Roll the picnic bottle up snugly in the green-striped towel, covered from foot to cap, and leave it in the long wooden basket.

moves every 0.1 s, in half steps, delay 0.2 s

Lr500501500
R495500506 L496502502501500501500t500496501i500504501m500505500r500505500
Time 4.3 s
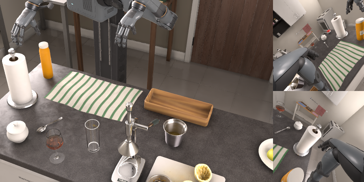C539 R374720621500600500440500420096t517487622i529606624m506607625r482607621e339692712 L492707608500600500561500579096t517513622i529394623m506393625r482393621e544720679

R490498515500502500500 L490504502503500505500
R478498531500504500500 L476510503506498511500i500504501m500505500r500505500
R465496549500506500500 L462518504509496516500t500496501m500501500r500504500
R450496565500508500500 L451526504513496522500t500492502i500504501m500501500
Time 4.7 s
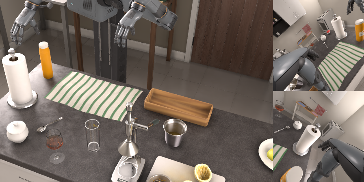C539 R373720623500600500439500421096t517487622i529606624m506607625r482607621e338692713 L490708608497600502561500579095t517509623i529398625m506397625r482398621e544720679

R442496577500508500500 L441530506516496527500t500497500i500503500m500503500
R442496577500508500500 L435534507516496530500t500495501i500502501m500501500
R449496570503508500500e462512560 L432536507517496532500t500492501i500503501m500503500
R462496552503506500500e473510548 L434536505519496530500t500502500i500500499m500501500
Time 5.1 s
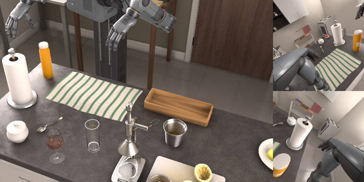C539 R362719637500600500435499424096t517487622i529606623m506607625r482607621e328693724 L478713609480597512558502581087t517504624i528402625m506400625r483401621e543724679

R476498533 L437536505519496530500i500500499
R488498516 L437536505517496532500
L434536505517494532500
R499500501500502500500 L434538505516494530500
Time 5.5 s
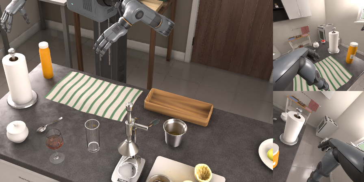C539 R354718647500600500432500427096t517487622i529606623m506607625r482607621e321694735 L463721611458588524555504583086t517504624i528402625m506401625r483401621e541730679

L435538507516496530500e488532513
L434538508517496532500
L434538508517494532500
L432538507517494532500
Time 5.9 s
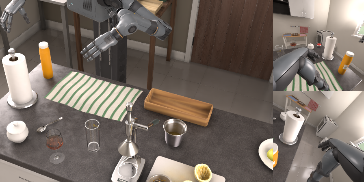C539 R354718648500600500431500427096t517487622i529606623m506607625r482607621e321694736 L448728613439572532551505586088t517505624i528401625m506401625r483401621e538737681

L432538507517496529500
L434538508517496529500
L434540508519494530500
L435540509517494532500
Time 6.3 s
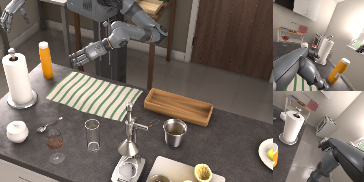C539 R354718648500600500431500427096t517487622i529606623m506607625r482607621e321694736 L433736614423551539547504588088t517505624i528401625m506401625r483401621e534745683

L437538514516494530500
L442536518517494529500
L444534520519496530500
L452532521516496527500
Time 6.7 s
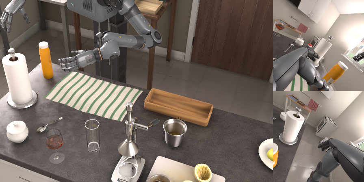C539 R354718648500600500431500427096t517487622i529606623m506607625r482607621e321694736 L418743617413527540543503590088t517505624i528401625m506401625r483401621e526755687

L459528519514496523500
L470522513511496518500
L481514510506498511500
L490508505503500505500
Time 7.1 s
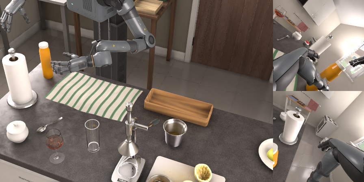C539 R354718648500600500431500427096t517487622i529606623m506607625r482607621e321694736 L408749621408504540540500592088t517505624i528401625m506401625r483401621e518763693

hold
L500500500
hold
Lt500501500i500501500m500501500
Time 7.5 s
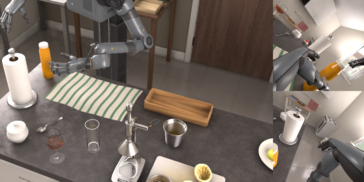C539 R354718648500600500431500427096t517487622i529606623m506607625r482607621e321694736 L406750622408500539539500592088t517505624i528401625m506401625r483401621e515765695

L495502503t500495500i500505500m500505500r501506500
L488504505t500490500r501510500
L474508511i500505500m500505500r500505500
L459514519t500499499i500505500m500505500r500505500
L447516523t500499499m500505500r500502500
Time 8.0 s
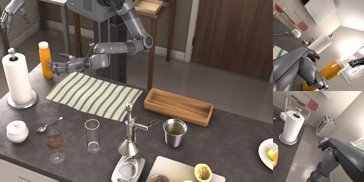C539 R354718648500600500431500427096t517487622i529606623m506607625r482607621e321694736 L404750622408500539539500592076t517498624i528406625m506405624r483408621e515765695

L445516526500498500500t500493500i500505500m500503500
L454512521t500498500i500501500m500502500
L468510515t500492500i500505500m500503500
L485506508t500502500i500499500m500501500
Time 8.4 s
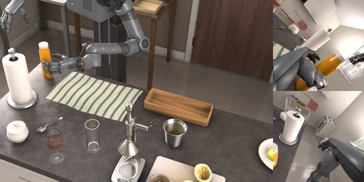C539 R354718648500600500431500427096t517487622i529606623m506607625r482607621e321694736 L393754627408500539539500592067t517494624i527412625m506410625r484411621e510768694

Li500499500
L500500500m500499500
Lt500501500i500501500m500501500
Lt500494500i499506500m500506500r501506500
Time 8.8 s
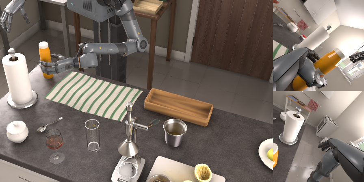C539 R354718648500600500431500427096t517487622i529606623m506607625r482607621e321694736 L390755629408500539539500592067t517494624i527412625m506411624r484411621e507769695

Lt500489500i499512500m500512500r501512500
Lt500489500i499511500m500512500r501512500
Lt500490500i499512500m500512500r501512500
Lt500501500i500500499m500499500r500502500
Lt501486498i500506499m500502499r500502500
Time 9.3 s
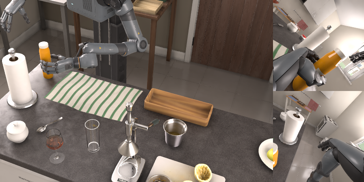C539 R354718648500600500431500427096t517487622i529606623m506607625r482607621e321694736 L390755628408500539539500592049t517486624i526421625m506421625r484420621e507769695

Lt502470494i499512498m500505498r500503499
Lt503462489i499518496m500510497r500505499
Lt503465490
Lt503463489i498522495m500513497
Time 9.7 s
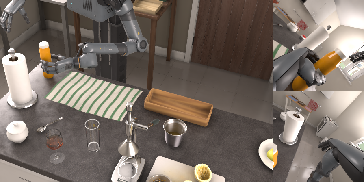C539 R354718648500600500431500427096t517487622i529606623m506607625r482607621e321694736 L390755629408500539539500592047t517485624i526423625m506422625r485422621e507769695

hold
hold
L500498500
L501492499
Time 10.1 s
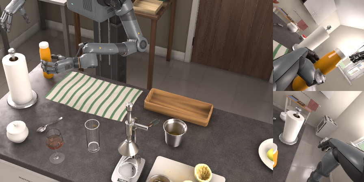C539 R354718648500600500431500427096t517487622i529606623m506607625r482607621e321694736 L390755629408500539539500592045t517484624i526423624m506423624r485422621e507769695

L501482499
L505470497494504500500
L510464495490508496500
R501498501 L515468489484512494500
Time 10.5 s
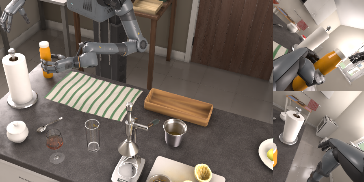C539 R354718648500600500431500427096t517487622i529606623m506607625r482607621e321694736 L390753628408500539539500592045t515484624i526424624m506423625r485422621e507769695

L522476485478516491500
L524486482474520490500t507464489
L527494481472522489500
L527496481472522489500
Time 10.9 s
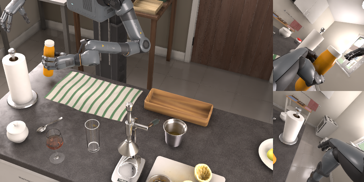C539 R354718648500600500431500427096t517487622i529606623m506607625r482607621e321694736 L394748626413511547548510587042t515483623i526425624m506423624r485422621e511766687

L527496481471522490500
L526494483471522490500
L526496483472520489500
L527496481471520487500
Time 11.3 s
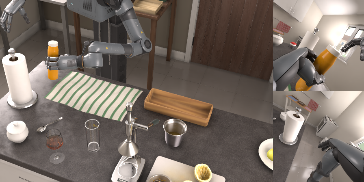C539 R354718648500600500431500427096t517487622i529606623m506607625r482607621e321694736 L400748622423529557563523574042t516483623i526425624m506423624r485423621e513761677

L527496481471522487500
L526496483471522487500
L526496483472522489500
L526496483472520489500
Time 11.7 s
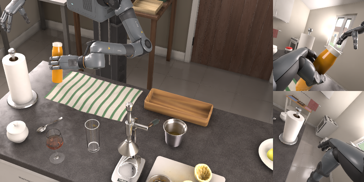C539 R354718648500600500431500427096t517487622i529606623m506607625r482607621e321694736 L406749618436548560576530557042t517483623i526425624m506424624r485423621e512757669

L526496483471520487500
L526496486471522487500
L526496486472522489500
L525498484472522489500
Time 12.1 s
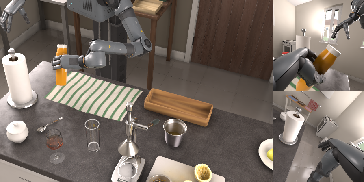C539 R354718648500600500431500427096t517487622i529606623m506607625r482607621e321694736 L412749615450565557586533538042t517483623i526425624m506424624r485423621e512752662

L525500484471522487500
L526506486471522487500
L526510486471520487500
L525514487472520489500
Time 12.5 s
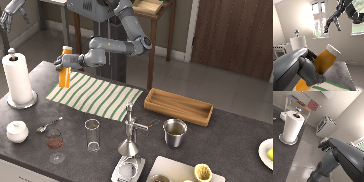C539 R354718648500600500431500427096t517487622i529606623m506607625r482607621e321694736 L418751611465580549594531516042t517483623i526425624m506424624r485423621e511747656

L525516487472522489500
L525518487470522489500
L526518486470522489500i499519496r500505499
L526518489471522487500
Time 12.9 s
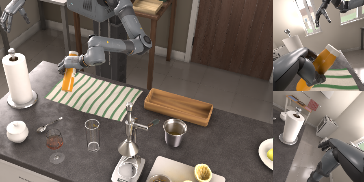C539 R354718648500600500431500427096t517487622i529606623m506607625r482607621e321694736 L424755607479591535597524495042t517483623i526425624m506424624r485423621e511743652

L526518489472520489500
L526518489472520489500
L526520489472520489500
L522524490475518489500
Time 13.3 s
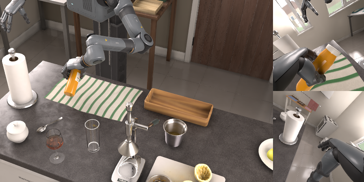C539 R354718648500600500431500427096t517487622i529606623m506607625r482607621e321694736 L430760604491598517596513475043t518483623i526425625m506424624r485424621e512740651

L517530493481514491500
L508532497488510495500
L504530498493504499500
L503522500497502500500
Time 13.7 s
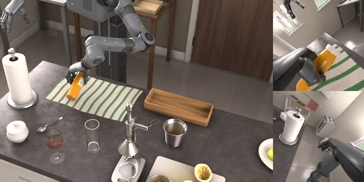C539 R354718648500600500431500427096t517487622i529606623m506607625r482607621e321694736 L435767601500600502593501462043t518483623i526425625m506424625r485424621e514738651

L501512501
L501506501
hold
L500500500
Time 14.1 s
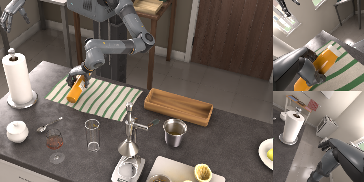C539 R354718648500600500431500427096t517487622i529606623m506607625r482607621e321694736 L435771601500600500592500461042t518483623i526425625m506424624r485424621e514740652

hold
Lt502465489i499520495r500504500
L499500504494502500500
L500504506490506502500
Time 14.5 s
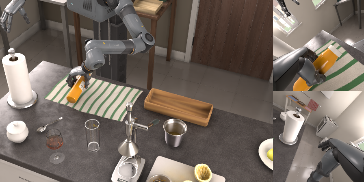C539 R354718648500600500431500427096t517487622i529606623m506607625r482607621e321694736 L435772601499600500592500461042t518483623i526425625m506424624r485424621e514740652

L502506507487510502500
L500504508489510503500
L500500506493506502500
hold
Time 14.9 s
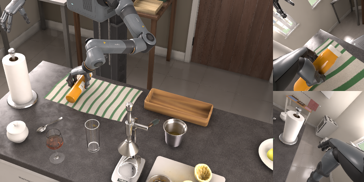C539 R354718648500600500431500427096t517487622i529606623m506607625r482607621e321694736 L435773602498600492590499457042t518483623i526425625m506424624r485424621e516740654

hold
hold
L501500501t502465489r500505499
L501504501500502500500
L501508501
